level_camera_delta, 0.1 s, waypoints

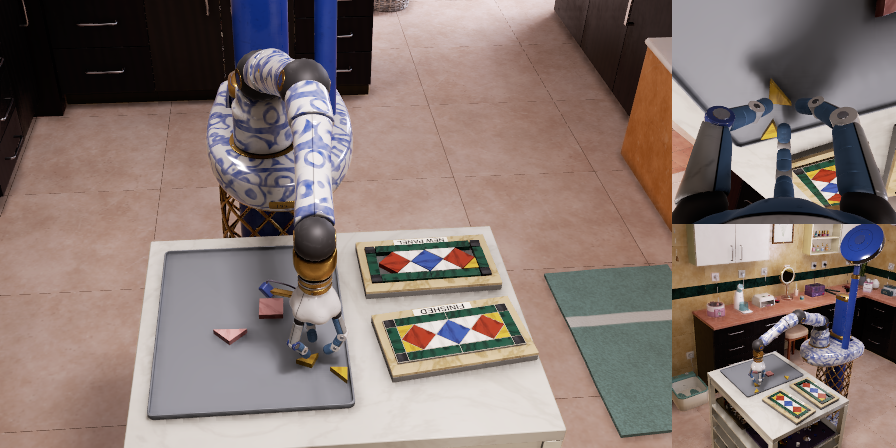R -25 1134 1111, 0 100 1, 71 -1 71, 30, tips 0 -23 147, 20 12 147, -19 11 146. Base. Camera 2001, 1 61 79, 100 -1 0

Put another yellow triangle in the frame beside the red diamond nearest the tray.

R495509493499499500499t500500500i500500500m500500500 B500500500
